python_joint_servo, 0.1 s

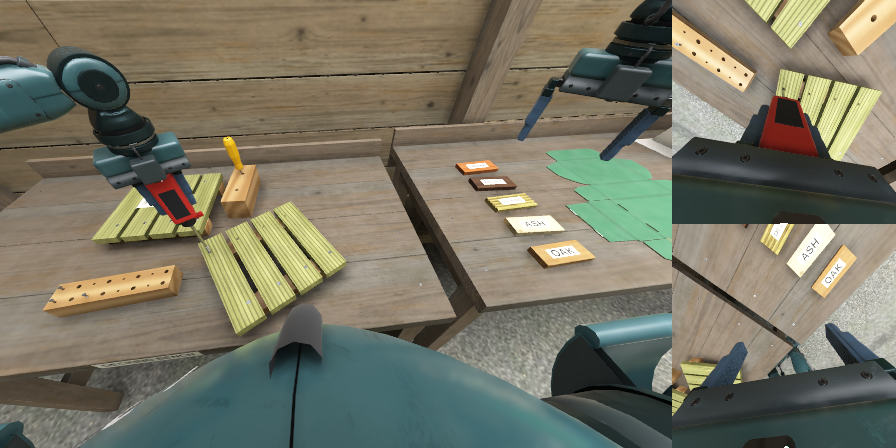R joints 121 72 -98 89 -80 111 -121, 419 -444 317, 1 1 -100, -64 -77 -1, 110. L joints 107 52 -100 100 99 -91 76, 469 259 212, 2 2 -100, 48 -88 -1, 42. Torso joints 335. Base. Camera 106 -11 502, 68 -8 -73, -12 -99 0
right.servo_j([2.119, 1.249, -1.708, 1.560, -1.391, 1.945, -2.117])
right.gripper.move(0.110)
left.servo_j([1.867, 0.910, -1.749, 1.747, 1.730, -1.596, 1.324])
left.gripper.move(0.042)
torso.move(0.335)
base.move(0.000, 0.000, 0.000)

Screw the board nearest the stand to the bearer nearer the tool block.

right.servo_j([2.118, 1.240, -1.709, 1.551, -1.391, 1.945, -2.117])
left.servo_j([1.841, 0.916, -1.762, 1.752, 1.711, -1.563, 1.311])
left.gripper.move(0.032)
torso.move(0.334)
